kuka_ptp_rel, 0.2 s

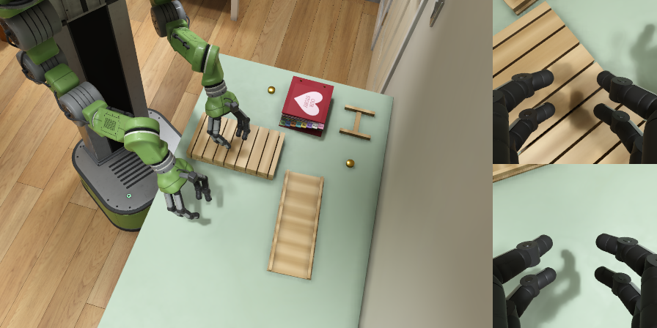R joints -5 -12 76 59 43 -110 114, 619 -113 119, 53 18 -83, 32 -95 0, 40, tips 19 -28 146, 18 28 147, -18 28 146, -18 -28 147. L joints -15 -53 93 77 25 -99 128, 500 111 81, 56 -6 -83, -10 -99 0, 40, tips 18 28 147, 18 -28 147, -18 -28 147, -18 28 147. Torso joints 590. Base. Camera 1071 -415 1219, -36 38 -85, 65 75 6

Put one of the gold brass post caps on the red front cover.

R: PTP_REL {A1 -0.12, A2 0.01, A3 0.02, A4 0.00, A5 -0.10, A6 -0.02, A7 0.09}
R: GRIP(40.5)
L: PTP_REL {A1 0.16, A2 -0.08, A3 -0.02, A4 0.09, A5 0.11, A6 0.05, A7 -0.14}
SET_base({forward 0.3, left 0.0, turn_left 0.56})
